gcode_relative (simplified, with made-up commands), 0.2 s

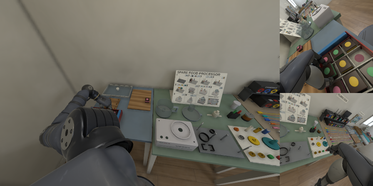R 542 -155 352, 0 0 -100, 100 0 0, 96, tips 15 -12 123, 21 106 124, 4 106 125, -13 107 122, -28 104 102. L 163 598 57, 0 0 -100, -72 69 0, 21, tips 15 -21 125, 15 -72 125, 6 -44 68, -10 -41 61, -22 -40 55. Base. Head 54 41. Camera 100 68 660, 44 61 -66, 81 -59 0

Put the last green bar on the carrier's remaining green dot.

T2 G91 G1 X0.0 Y0.0 Z0.0 A0.0 B0.0 C0.0 S18.2
T2 M100 (thumb) -0.2 4.3 0.7
T2 M100 (index) -1.3 -3.6 0.7
